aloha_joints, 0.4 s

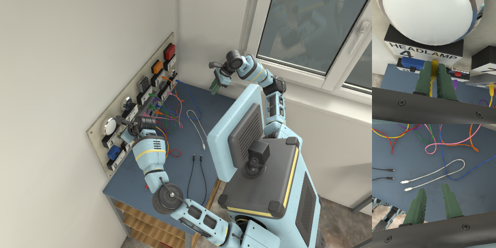R joints 151 77 -79 103 109 -100 -3, 465 -408 299, 36 25 -90, 58 -81 1, 28. L joints 145 7 -91 56 74 -76 51, 740 51 293, 68 2 -73, 1 -100 -2, 11. Torso joints 312. Base. Camera 177 586 1279, 25 -57 -78, -91 -42 1
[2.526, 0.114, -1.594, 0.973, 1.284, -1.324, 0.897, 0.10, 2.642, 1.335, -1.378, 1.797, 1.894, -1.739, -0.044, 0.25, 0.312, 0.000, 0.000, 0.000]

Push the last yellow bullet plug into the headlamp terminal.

[2.513, 0.087, -1.592, 0.902, 1.277, -1.299, 0.859, 0.00, 2.638, 1.332, -1.380, 1.790, 1.892, -1.736, -0.048, 0.25, 0.312, 0.000, 0.000, 0.000]
